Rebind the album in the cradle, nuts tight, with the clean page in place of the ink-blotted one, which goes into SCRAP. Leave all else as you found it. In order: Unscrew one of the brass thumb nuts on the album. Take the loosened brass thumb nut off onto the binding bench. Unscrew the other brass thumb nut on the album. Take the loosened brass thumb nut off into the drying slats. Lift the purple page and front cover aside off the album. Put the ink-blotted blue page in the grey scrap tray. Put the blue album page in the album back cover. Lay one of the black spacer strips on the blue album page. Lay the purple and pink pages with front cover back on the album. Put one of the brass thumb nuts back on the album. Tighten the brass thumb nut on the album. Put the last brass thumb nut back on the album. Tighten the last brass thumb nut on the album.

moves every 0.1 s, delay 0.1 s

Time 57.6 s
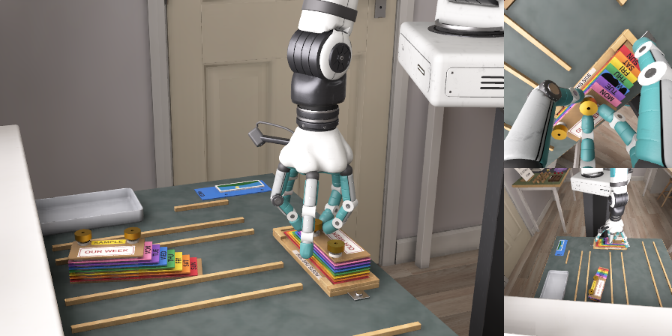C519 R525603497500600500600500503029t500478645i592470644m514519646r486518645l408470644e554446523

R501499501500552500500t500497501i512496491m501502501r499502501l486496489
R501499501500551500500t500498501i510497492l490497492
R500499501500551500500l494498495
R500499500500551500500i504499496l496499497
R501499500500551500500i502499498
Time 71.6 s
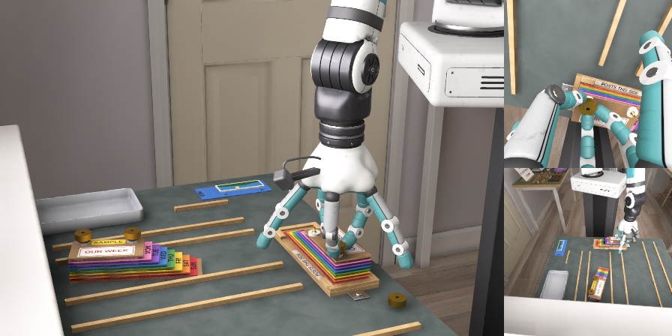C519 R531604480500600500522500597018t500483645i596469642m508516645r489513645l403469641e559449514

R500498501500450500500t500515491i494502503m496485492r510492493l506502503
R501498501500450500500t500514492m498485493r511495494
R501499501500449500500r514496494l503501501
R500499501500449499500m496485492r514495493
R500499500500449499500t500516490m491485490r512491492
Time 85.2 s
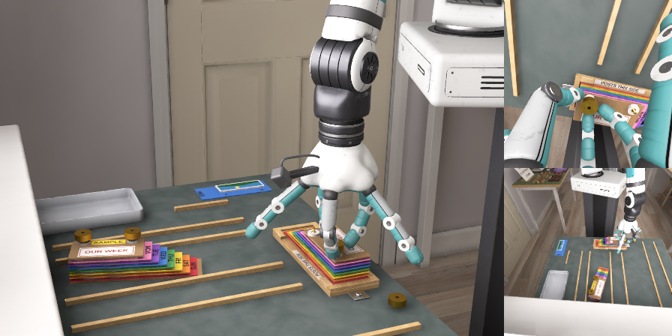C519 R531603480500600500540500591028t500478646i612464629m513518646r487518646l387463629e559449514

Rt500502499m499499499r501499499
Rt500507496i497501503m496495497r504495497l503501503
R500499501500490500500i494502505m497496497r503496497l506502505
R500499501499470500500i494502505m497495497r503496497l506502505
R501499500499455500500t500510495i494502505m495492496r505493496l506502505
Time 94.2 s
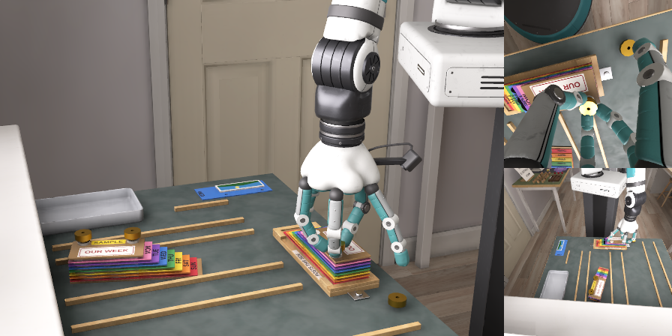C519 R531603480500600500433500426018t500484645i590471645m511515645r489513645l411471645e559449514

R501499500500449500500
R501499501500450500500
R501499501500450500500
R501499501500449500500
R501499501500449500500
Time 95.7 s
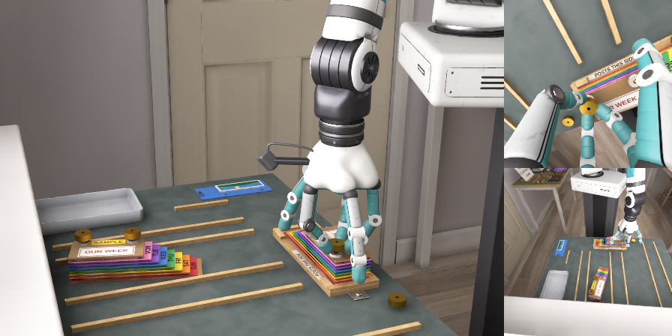C519 R531603479500600500584500554018t500484645i590471645m511515645r490513645l411471645e559449514

R500499502500496500500m500501500r500501500
Rr500501500
Rt500500499m501501500r500501500
Rt500499500m502501500r499502500
R501500500499515500500t500496500m503503500r498504500
R501499500499536500500m502502500
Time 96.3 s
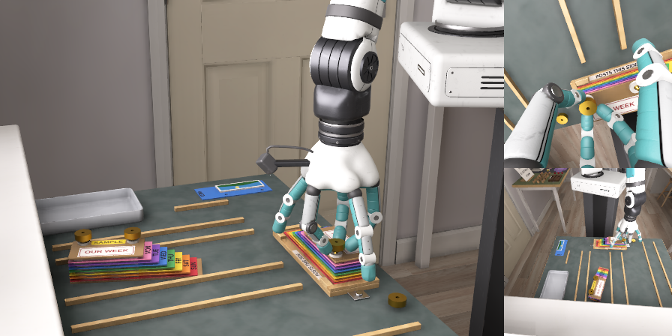C519 R531603480500600500579500561023t500481645i590471645m512516646r488515646l411471645e559449514

R501499501500548500500t500497500i505498497m501502500l494498497
R501499501501551500500t500497501i513496492m501502501r499502501l487496492
R500499501501550500500t500497501i516495490r499502501l487496492
R500499501500550501500i513496491m501502501r499502501l487496491
R501499501500551501500i510496492l490497493
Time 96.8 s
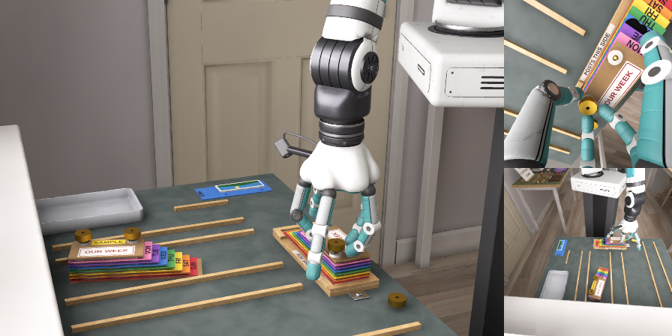C519 R531603480500600500598500481032t500476646i600468639m515520646r486519646l401468639e559449514

R501499500500551500500i508497494l492498494
R500499500500550500500t500499500l494498495
R500499501500550500500l496499496
R501499501500550500500i501500499
R501499501500551500500l498499499
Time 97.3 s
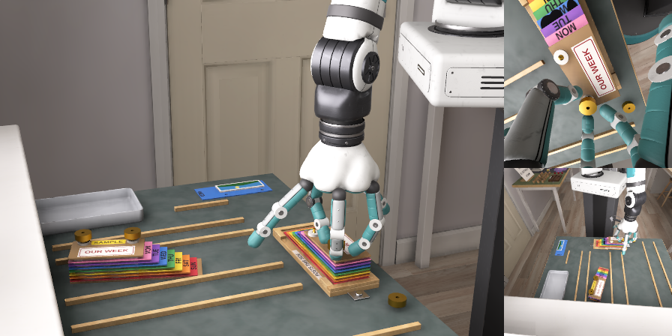C519 R531603480500600500540500408035t500474646i612464630m515521647r485520647l389464630e559449514

R501499501500551500500l499500500
R500499501500550500500
R500499501500550500500
R501499501500551501500
R501499501500551501500
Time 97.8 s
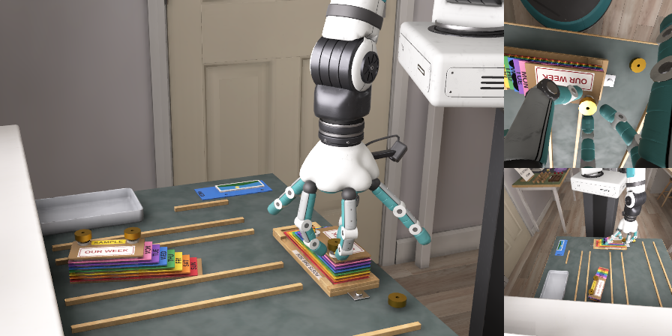C519 R531603480500600500446501416035t500474646i612464629m515521647r485520647l387464629e559449514

R501499500500550500500
R500499500499550500500t500502500m498497500r502498500l500500499
R500499501499550500500t500504500m497496500r503496500
R501499501500547500500m497496500r503496500
R501499501500529500500t500504501m497496500r503495500l499499499
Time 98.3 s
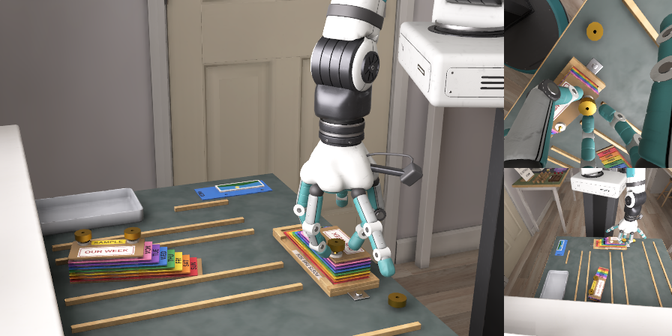C519 R531603480500600500400500497031t500476646i612464629m514519647r487519647l388464630e559449514

Rt500504501r502497500
R500499501500501500500t500501500r501499500
Rt500503497i499500501m497496497r503496497l501501502
Rt500502499i501500500m499498499r501498499l500500501
R501499501500496500500t500501500m498498499r501498499
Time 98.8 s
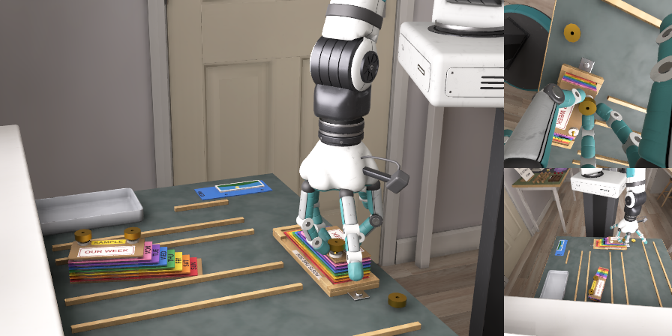C519 R531603480500600500403500522022t500480646i612464629m511515647r489515647l387463629e559449514

R501499501500479500500t500506497i498501502m496495497r504495497l502501502
R501499501500460500500t500512494i495501504m492490494r508490494l504501504
R501499501500451500500t500513493i493502506m492489493r509490493l506502505
R501499501500449500500t500511494i494502505m493490494l507502506
R501499501500449500500i496501503r508492494l506502505
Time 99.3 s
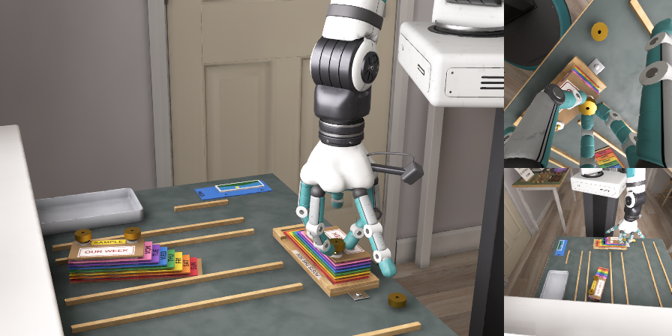C519 R531603480500600501404500471018t500483645i606466635m510514646r489513646l392465634e559449514

R501499501500450500500t500510495i497501502l506502505
R501499501500450500500m494491495r508493495
R501499501500449500500t500509495
R501499501500449500500i501499499m494492495
R501499501500449500500
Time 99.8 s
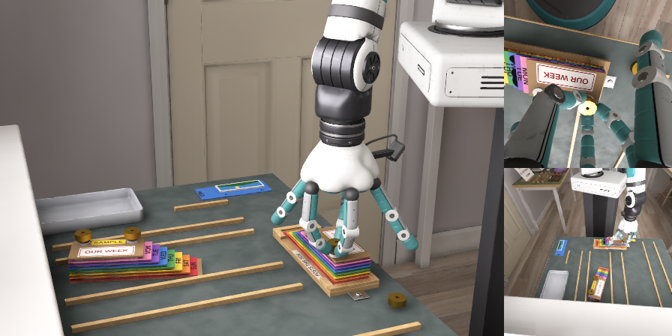C519 R531603480500600500470500405018t500483645i598468642m510514646r489513646l400467640e559449514

R501499501500450500500t500508496r507494495
R500499501500450500500
R500499501500449500500
R501499501500449500500
R501499501500450500500
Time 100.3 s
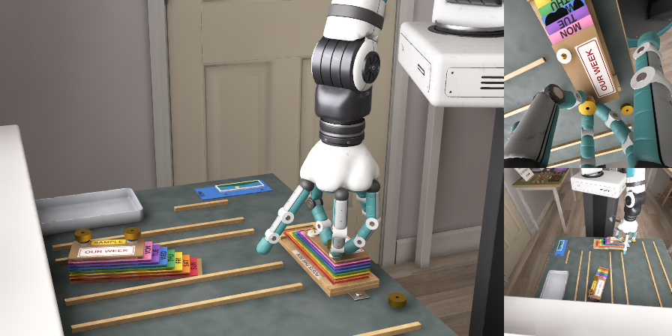C519 R531603480500600500562500421019t500482646i596468642m510514646r489513646l400467640e559449514

R501499500500450500500
R500499500500449500500
R500499501500449500500
R501499501500450500500
R501499501500450500500
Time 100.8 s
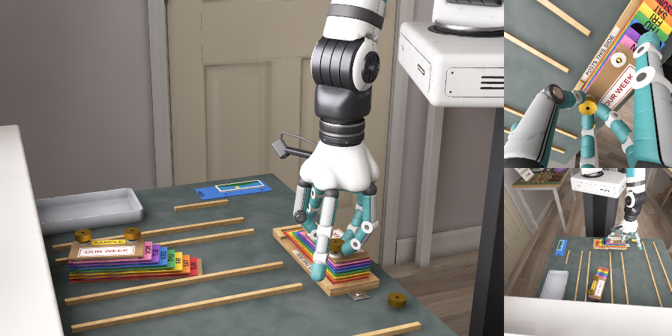C519 R531603480500600500600500507018t500482646i596468642m510514646r490514646l400467640e559449514

R500498501499458500500
R500496501499477500500r507495496
R501493501
R501492501
R501493501
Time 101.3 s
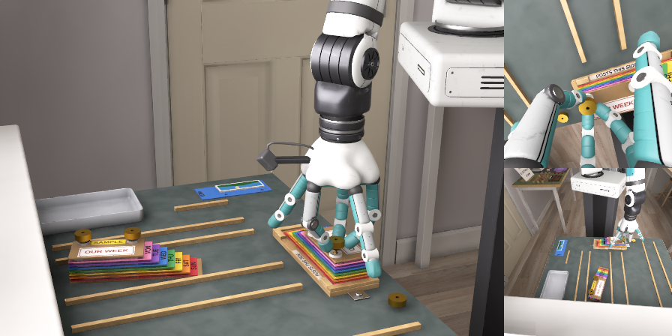C519 R531602480500600500579500561019t500482646i596468642m511514646r490514646l400467640e560448515

hold
hold
hold
R493499496500513500500
R484499492500527500500t500508496m493493496r506495497
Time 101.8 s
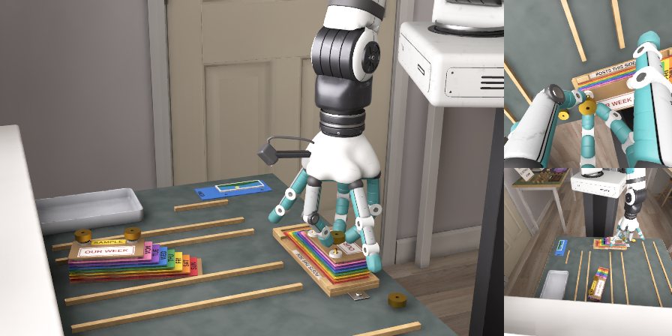C519 R531600480500600500579500561019t500482646i596468642m511514646r490514646l400467640e561447516

R476499488500539500500m494494496r506496497
R472499485500547500500t500507496
R470499483500551500500
R470499484500552500500
R470499484500552500500
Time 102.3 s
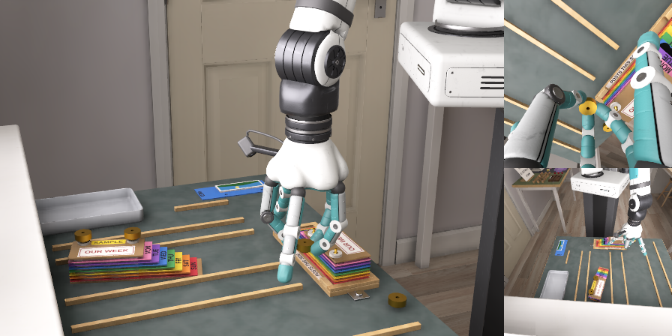C519 R518600472500600500599500490019t500483645i596468642m511514647r490514646l400467640e555452514

R470499484500551501500
R470499484500551501500
R470498483500552501500
R470499483499552500500t500506497
R470499484499552500500
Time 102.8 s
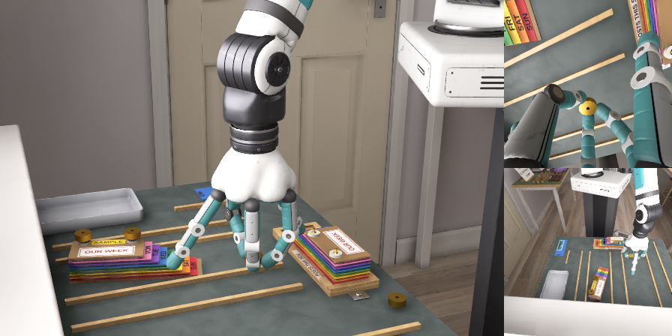C519 R500600463500600501545501411019t500483645i596468642m511514647r490514646l400467640e547460510

R470499484500552501500
R471500483500551501500
R472505484499548500500
R475512487499542500500
R483522492500525501500
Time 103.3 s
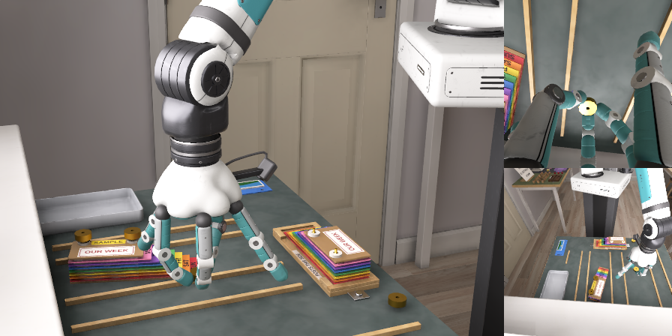C519 R484601453500600500452500412019t500482645i596468642m511514647r490514646l400467640e540472506

R492528496500508501500
R498525498
R500519500
R501513501
R501509502500500500500t500505498i502500498m495495496r504497498
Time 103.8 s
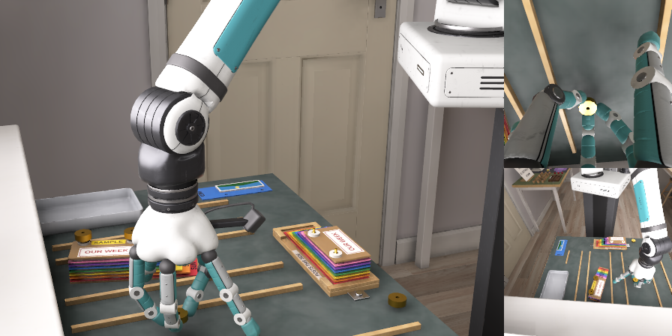C519 R478615450500600500433500425019t500482645i596468642m511514647r490514646l400467640e535484503

Rt500502499i501500499m498498499r501499499
R501500501t500500499i501500500m500501500r500501500
Rt500500499r500501500
Rt500499500m501501500r500501500
Rm501502500r499501500
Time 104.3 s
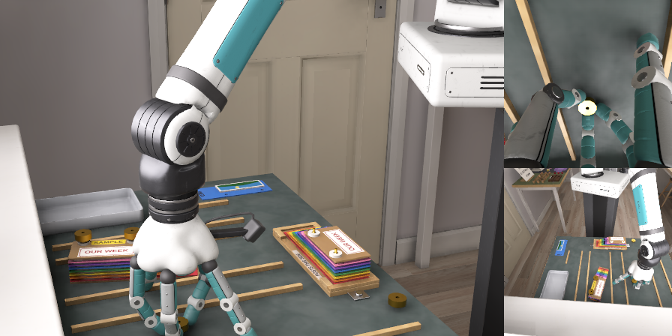C519 R478617451500600500433500425021t500481646i595469643m511514646r489515646l400467640e534486502

Rt500497500i503499498m503504500r498504500l498500499
Rt500493500i507498495m506508501r495507500l495498496
Rt500493501i510497493m506509501r494508501l494498495
Ri509497493m505508501r495507501l496498497
Ri508497493m504506501r496505501l490497492
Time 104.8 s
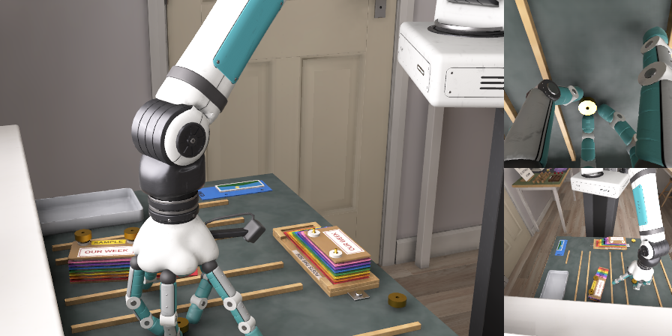C519 R478617451500600500433500425033t500475646i602467638m515519646r486520646l398467638e534486502

R501497501t500500501i507498493m501502501r499502501l490497491
R501495501t500502499i505499496m499498499r501498499l494498494
Rt500506497i499500501m496494498r504494498l501500500
R501497501t500509496i494502505m495493497r505492497l506502505
Rt500498501i501500499m500500501r500500501l498499498
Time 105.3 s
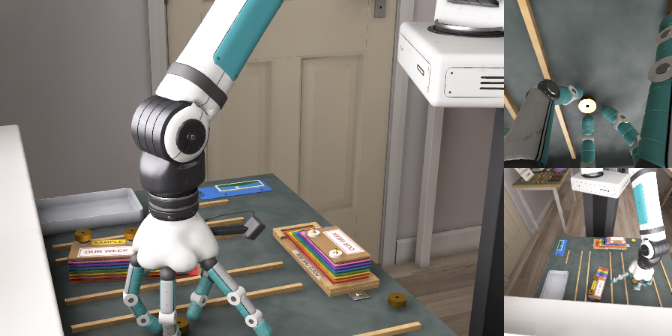C519 R478616451500600500433500425035t500476645i612464630m516521646r485521646l389464631e534485503

Rt500498502i504499496m501501501r499501501l497499498
R501498500t500494503i504499496m502503502r498503502l495499496
R501491500t500497501i504499496m501501501
R502484502500501500500t500497501i502499498m501502501r498502501
R511483509500504500500t500495500m503504500r497505500
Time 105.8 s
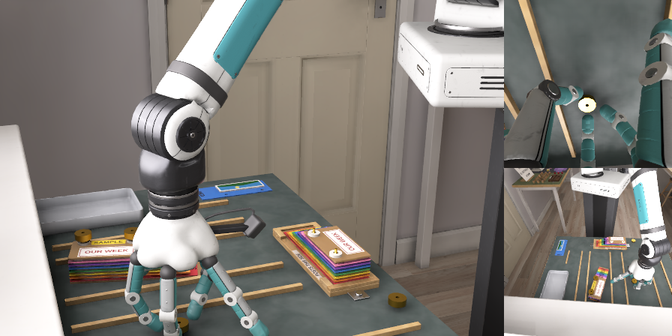C519 R478615450500600500433500425035t500474647i607466634m515521646r485520647l388464630e535484503

R523485518500506500500t500492500m505507500r495507500
R533487525500508500500t500490500m506509500r494509500
R540489530500510500500t500489500m507509500r493509500l498499498
R543491532500511500500t500489500m507509500r493509500
R543491532500511500500
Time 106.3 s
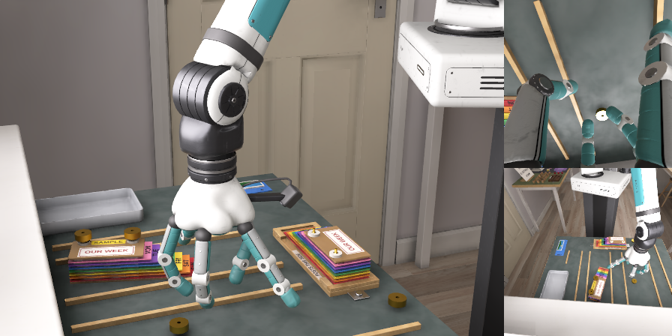C519 R492607461500600500424500435058t500463647i607465635m522530647r478530647l388464630e541468508

R543491532500511499500l500500499
R542491532500511499500
R542491532500511500500
R542492532501511500500l499500500
R539492530501511499500l500500501
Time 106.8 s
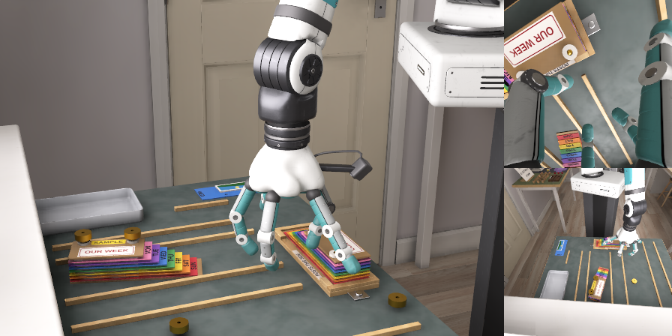C519 R515603478499600500412499452073t500455647i607465635m526536647r474536647l388464629e552452515

R534493526500509499500l500500501
R524495518500506500500
R515497511500504500500
R507498506
hold
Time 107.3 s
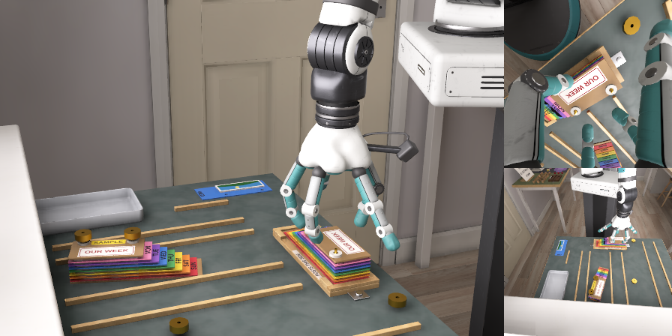C519 R531600490499600500406499466073t500455647i607465635m526536647r474536647l388464630e560444521

Rl498499498
hold
R501501501
R501506501
R500512501500499500500
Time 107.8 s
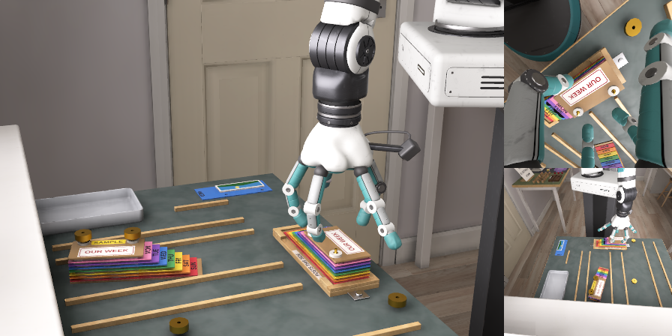C519 R532600490500600500406500466073t500455647i607465635m526536647r474536647l387463629e560444521

R500517501
R500519501l501500500
R501514501
R501509501
R501504501
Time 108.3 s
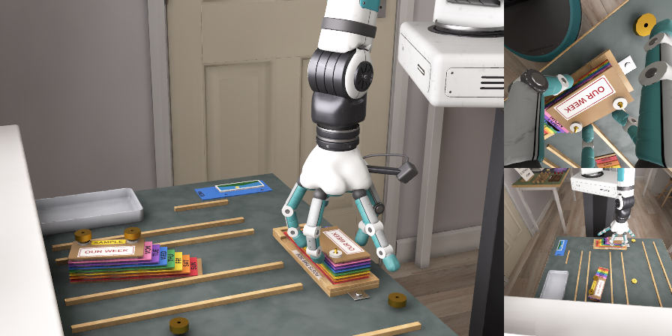C519 R531609490500600500406500465073t500455647i607465635m526536647r474536647l388463630e555450516

Rl499500500
Rl500500501
Rt500504500i506498494m498497500r503497500l500500501
Rt500506500m497496500r503496500
Rm497496500r503496500
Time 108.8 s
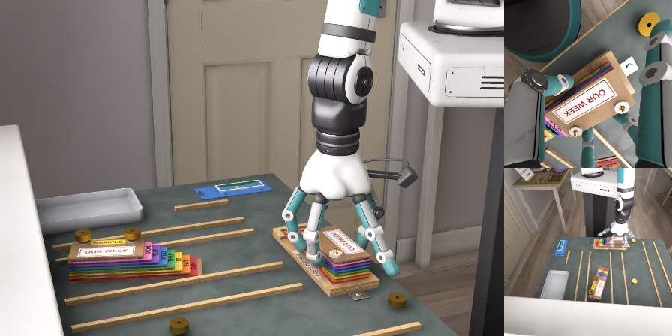C519 R531610490500600500406500465072t500456647i607465634m526536647r474535647l387463629e554451515

Rt500506500m497496500r503496500
Rt500506500m497496500r503496500
Rt500501500m499499500r501499500
Rt500504498i504499497m498497499r502497499l499500499
Rt500505497i501500499r502496498l502501502
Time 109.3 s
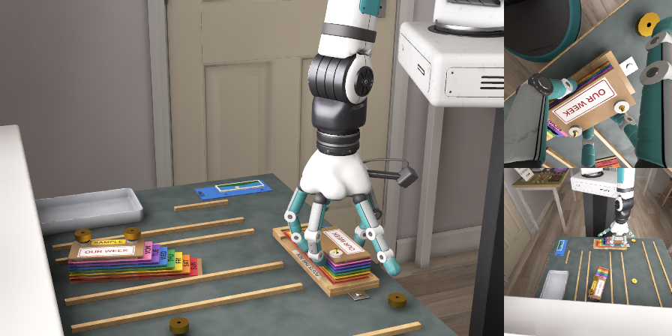C519 R531610490500600500406500465061t500462647i608465633m523532647r477532647l389464631e554451515

R500497501t500506498i498501501m497496498r503495498l504501503
R500494501i496501504l504501503
R501493501i494502505m498496499r502496499l503501503
Ri494502505m499496499l506502504
hold
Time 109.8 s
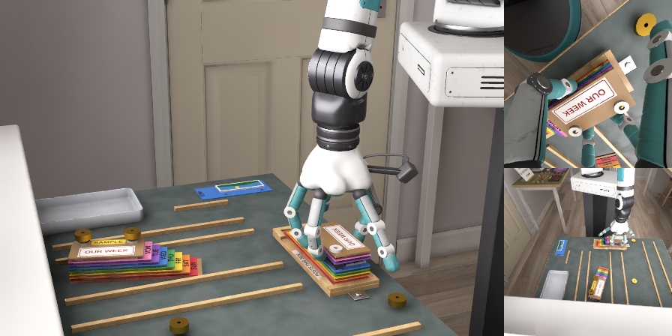C519 R531608490500600500406500465059t500463647i605466636m522531646r478531646l394465635e555450516

hold
R500492501l504502503
R500486501
R500483500
R496483499
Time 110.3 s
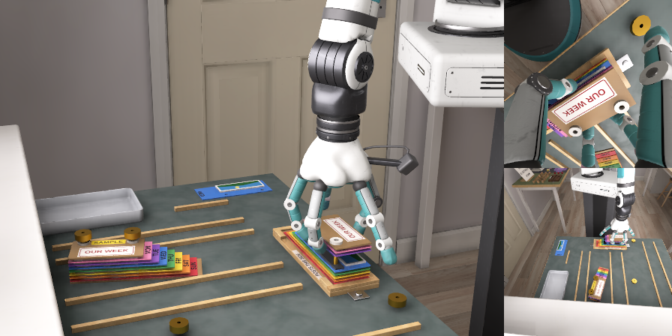C519 R531604490500600500406500465060t500463647i601467639m522531646r478531646l401468640e557448518

R482488495
R468494491
R461498488
R460501487m499496499r501495499
R464507489
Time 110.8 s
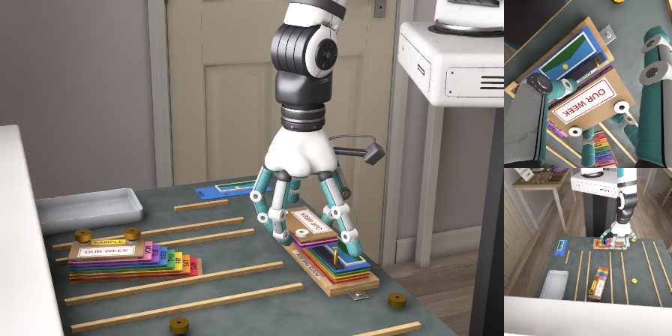C519 R517600486500600500406500465060t500463647i601467639m522531646r478531646l402469641e554448520

R470514491
R482522495500501500500
R493527499
R499524500
R501518501
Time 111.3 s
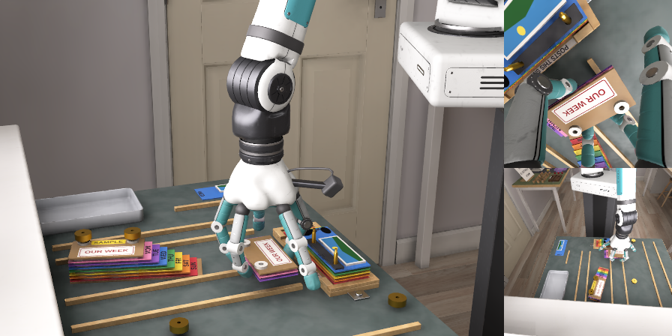C519 R505612482501600501406501466060t500462647i601467639m522531646r478530647l402469641e544459515

R501512501
R501507501t500505499m500497499r501497499
R501503500t500502500m500499500r500499500
Rt500499500m500501500r499500500
Rm500501500r499501500
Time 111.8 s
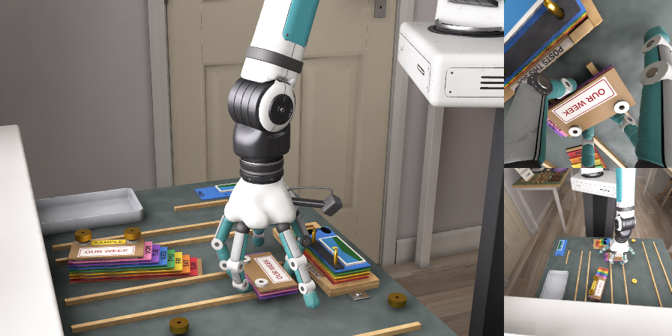C519 R505617482500600500406501466060t500462647i601467639m523531646r478530646l402469641e541464513

Rm501501500
Rt500499499m501501500r499502500
Rm502502500r498502500
Rt500499500r498502500
R501499501m502502500r497502500
Rm502502501r497503501
Rm502502501
Rr496503501
Rm503502500
R500499501
R500495501r495502501
R501489501t500498500m504503501r494504501
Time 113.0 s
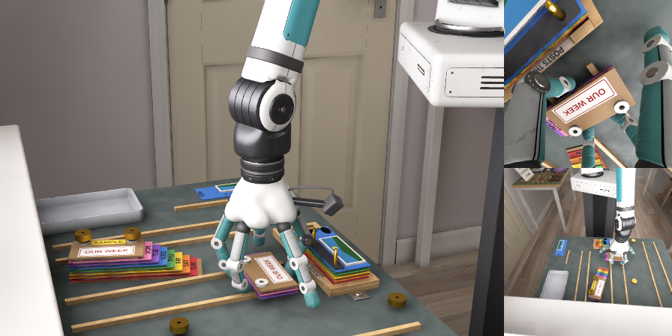C519 R505617482500600500406501466065t500459647i601467639m524534646r477533646l402469641e541464513

R501482501t500496500i504499497m505505501r493505501l495498496
R502478501i508497494m501502500r497503500l490496493
R510480505i508497493r501501500l489496491
R521483508i507498494r502499500l491497493
R533486512i505499496m499499500r502499500
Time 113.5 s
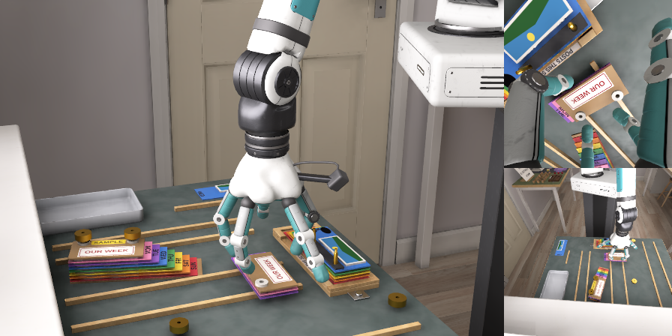C519 R508607483500600500406500466075t500455647i608465633m527537646r472537647l392465634e545457516

R541488516i503499497
R541490517500499500500l497499497
R536492515i501500499
R526494510i504499496
R516496507i504499496l498499498
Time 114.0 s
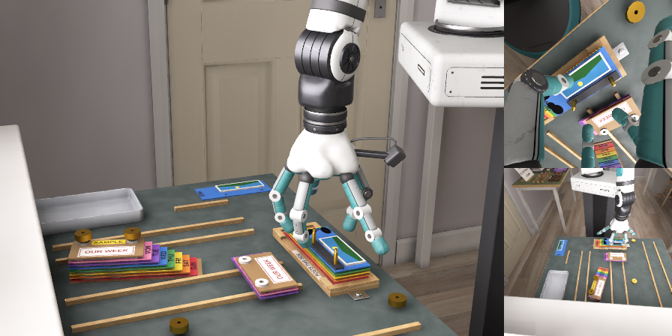C519 R528602491500600500406500465073t500455647i610464632m526536646r473536647l389464631e556447520

R508498504
Ri503499497
Rl499500499
hold
R500500501
